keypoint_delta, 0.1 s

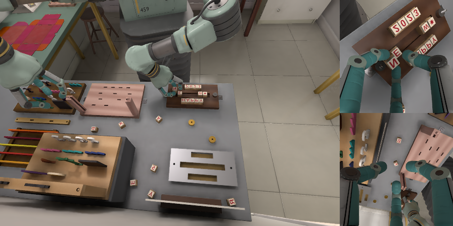R -373 360 270, 0 100 0, 26 0 97, 38, tips 0 -27 146, 24 13 147, -23 13 147. L -13 574 448, 51 85 10, 85 -49 -19, 26, tips 0 20 147, 19 -11 147, -19 -11 147. Base. Camera 640, -6 87 49, 100 7 0

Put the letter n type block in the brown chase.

R500500500499500496501500504t500500500i500500500m500500500 L495507499505494502515493499t500500501i497501498m503501499 B500500500
